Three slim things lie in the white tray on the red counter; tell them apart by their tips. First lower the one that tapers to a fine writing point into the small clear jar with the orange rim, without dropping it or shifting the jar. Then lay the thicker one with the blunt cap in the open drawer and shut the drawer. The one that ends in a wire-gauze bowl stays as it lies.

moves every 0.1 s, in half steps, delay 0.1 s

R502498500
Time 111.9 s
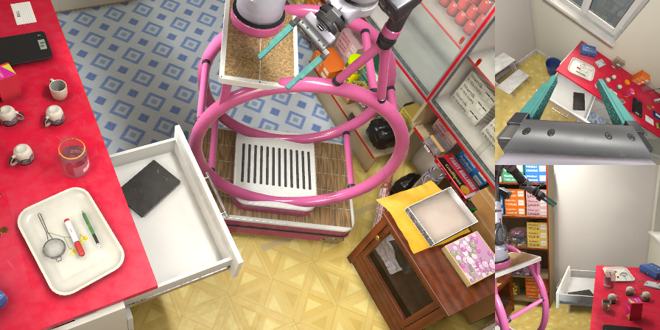C556 R548692441435556449427474563080e562618558

R496504499500500498500
R488512497499500496500
R473528494500500490500
R457546490500498482500
R442564484501496478500
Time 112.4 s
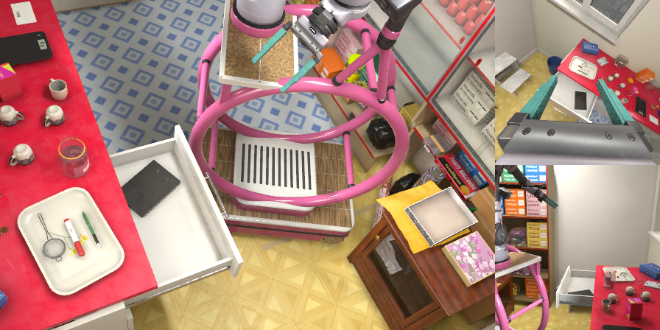C556 R543698439440561449425479563080e561618557

R430578482500496473496
R427586479500494473500
R425588480498492473472
R428586481498490475500
R430588482497488479460
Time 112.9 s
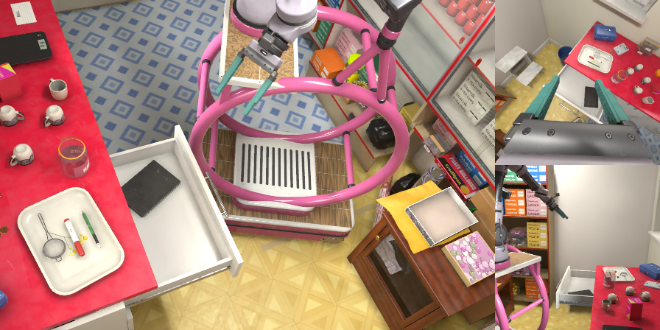C556 R524720434458573446419497558052e556619548

R431588480496486481478
R431588478498484483500
R431588480497484485500
R433588478495482486500
R435588479495480488500e462546415
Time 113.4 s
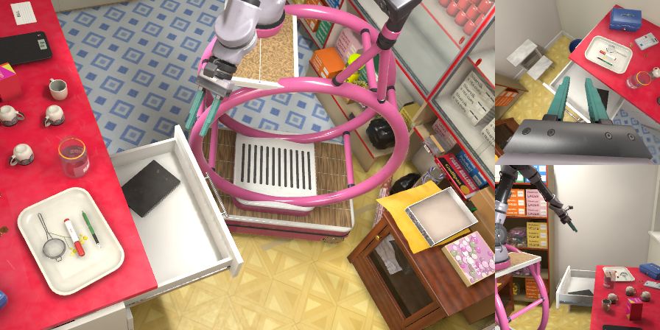C556 R506743428477576440413510547030e548627530

R431584478496478491500e441552420
R426584481496476493500
R435586479497474495500
R431588480497474497500
R431586480497472497500
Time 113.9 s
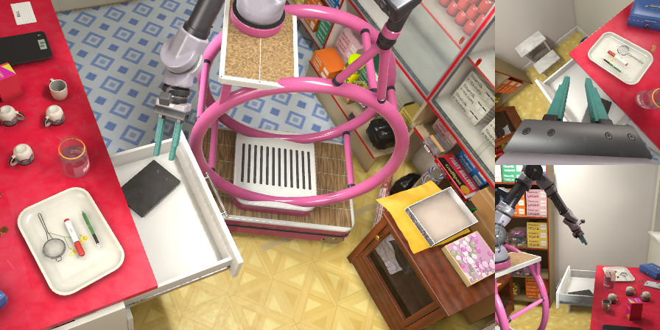C556 R488766422494576435405517528030e531642510

R430586482498470500500
R431584480498468501500
R429584479499466504500
R426584481499466506500
R428582481500464508500
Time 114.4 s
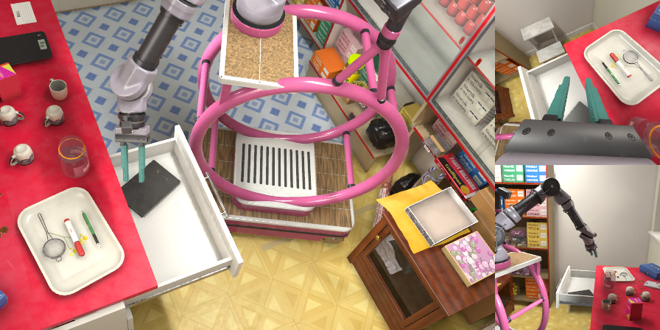C556 R470789416512575435401515499030e509666498

R426580483502464511500
R426576483503462513500
R426572483503462513500
R428566481505464514500
R430558482505466514500
